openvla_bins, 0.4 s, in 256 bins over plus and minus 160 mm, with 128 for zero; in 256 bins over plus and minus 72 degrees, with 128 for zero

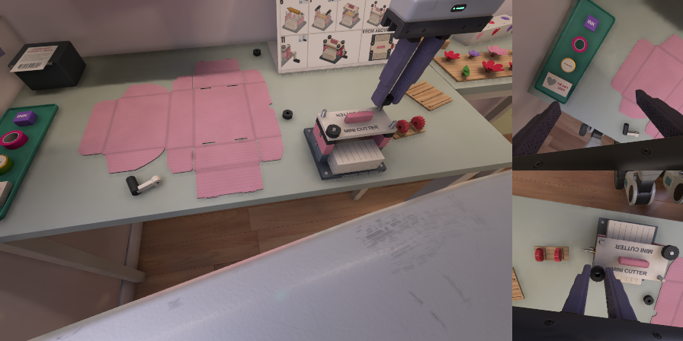R 248 -141 410, 0 54 84, -99 13 -9, 24. L -443 -143 297, 0 54 84, 65 -64 41, 128. Base. Head -20 57. Camera 389, 0 -54 -84

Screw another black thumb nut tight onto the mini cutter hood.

128 133 135 128 128 128 1 128 128 128 128 128 128 255 128 128 128 128 128
